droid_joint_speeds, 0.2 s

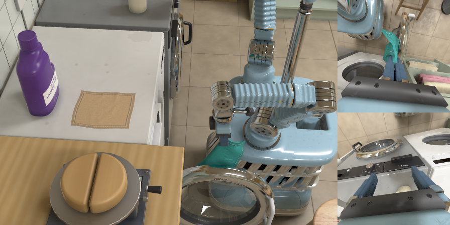R joints -79 -12 -46 80 -35 103 21, 388 -282 943, 26 0 -97, 0 100 0, 94. L joints -18 -26 -25 112 -31 96 -5, 239 407 777, -11 -1 -99, 0 100 -1, 8. Torso joints 244. Camera 354 1436 2011, 5 -68 -73, -100 -8 0

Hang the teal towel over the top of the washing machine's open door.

[0.00, 0.00, 0.00, 0.00, 0.00, 0.00, 0.00, 0.00, 0.06, 0.10, -0.47, -0.10, -0.16, -0.26, -0.44, 0.95, 0.000]
